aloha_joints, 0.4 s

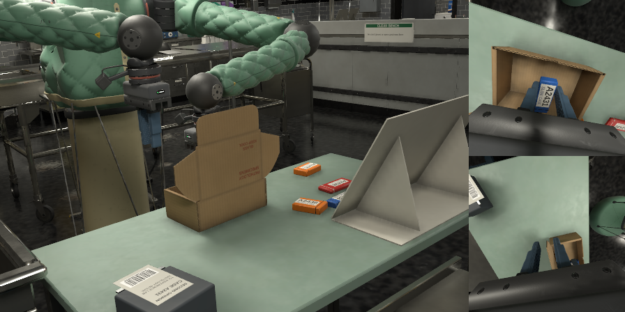R joints 97 25 -105 79 99 -80 -53, 915 -78 243, -1 0 -100, -97 -26 1, 26. L joints 77 35 -92 98 78 -83 80, 785 97 100, -1 0 -100, -28 96 0, 32. Torso joints 764. Base. Camera 1934 -335 504, -88 38 -28, 41 91 -6
[1.347, 0.612, -1.601, 1.708, 1.362, -1.440, 1.394, 0.29, 1.694, 0.445, -1.830, 1.380, 1.721, -1.396, -0.928, 0.24, 0.764, 0.000, 0.000, 0.000]

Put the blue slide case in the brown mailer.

[1.290, 0.597, -1.641, 1.672, 1.298, -1.365, 1.387, 0.26, 1.694, 0.445, -1.831, 1.381, 1.720, -1.395, -0.927, 0.24, 0.764, 0.000, 0.000, 0.000]
